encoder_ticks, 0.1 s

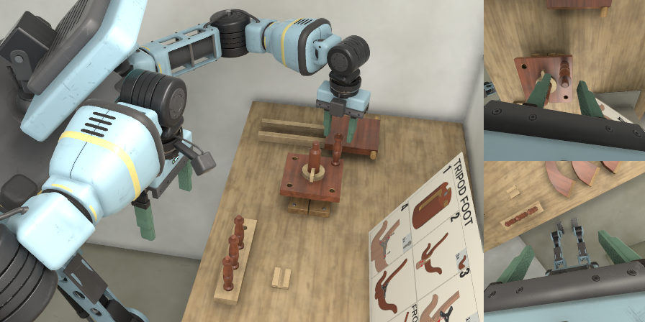R joints 146 21 -83 107 -58 98 -90, 363 -39 359, 0 0 -100, 0 -100 0, 110. L joints 113 70 -80 87 89 -97 103, 504 498 172, 0 0 -100, 100 -5 0, 46. Torso joints 412. Base. Camera 745 -603 1018, -31 70 -64, 91 40 0
3712,2282,1106,3261,1392,3161,1026,110,3337,2847,1136,3034,3058,945,3223,46,412,0,0,2048

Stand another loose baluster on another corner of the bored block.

3712,2283,1106,3262,1392,3161,1026,110,3360,2849,1158,3083,3072,901,3272,46,412,0,0,2048
